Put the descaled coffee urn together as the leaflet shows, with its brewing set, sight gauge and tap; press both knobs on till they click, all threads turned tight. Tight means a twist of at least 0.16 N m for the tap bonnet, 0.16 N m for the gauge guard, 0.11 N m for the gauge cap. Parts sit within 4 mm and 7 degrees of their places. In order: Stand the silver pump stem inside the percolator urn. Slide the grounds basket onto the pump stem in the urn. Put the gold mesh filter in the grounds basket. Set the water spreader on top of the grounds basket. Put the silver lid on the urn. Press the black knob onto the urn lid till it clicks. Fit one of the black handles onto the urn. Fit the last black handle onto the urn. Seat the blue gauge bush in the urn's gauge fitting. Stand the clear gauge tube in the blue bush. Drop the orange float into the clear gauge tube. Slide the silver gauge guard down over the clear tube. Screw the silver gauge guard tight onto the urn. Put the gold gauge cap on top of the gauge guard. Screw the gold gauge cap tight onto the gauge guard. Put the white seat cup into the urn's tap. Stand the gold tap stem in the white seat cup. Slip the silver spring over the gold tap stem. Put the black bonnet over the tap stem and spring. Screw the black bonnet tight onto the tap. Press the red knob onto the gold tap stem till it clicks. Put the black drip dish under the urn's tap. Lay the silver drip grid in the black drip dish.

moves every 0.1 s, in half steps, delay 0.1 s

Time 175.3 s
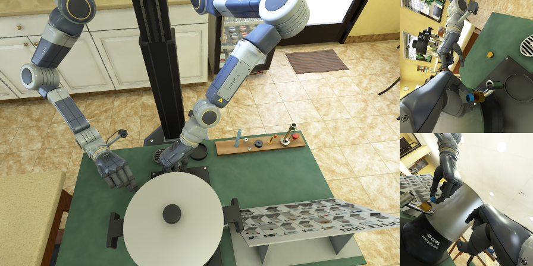C553 R447654313548561437554423466030t515515624i515578625m507544574r490540566l479539559e355619404 L481654323509589455598500521009t516470624i515437625m507455564r490458557l478459552e549554381

L499500506t500493498
hold
hold
hold
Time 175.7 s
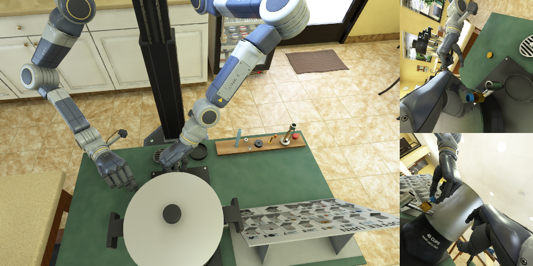C553 R447654313548561437554423466030t515515624i515578625m507544574r490540566l479539559e355619404 L481654323509589455598500521009t515470624i515437625m507455564r490458557l478459552e550555381

hold
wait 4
L498506504
L498514504
L500514504
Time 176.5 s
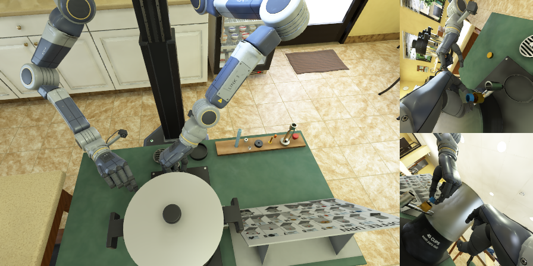C553 R447654313548561437554423466030t515515624i515578625m507544574r490540566l479539559e355619404 L480655323509589455598500521009t515470624i515437625m507455564r490458557l478459552e550557381

L500512504
L500510504
L500508504
hold
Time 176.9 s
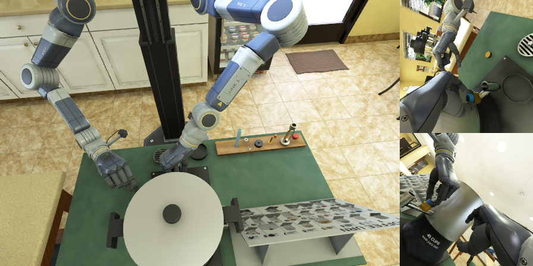C553 R447654313548561437554423466030t515515624i515578625m507544574r490540566l479539559e355619404 L480658323509589455598500521009t515470624i515437625m507455564r490458557l478459552e551560381

hold
hold
hold
Lt500496499i500503499
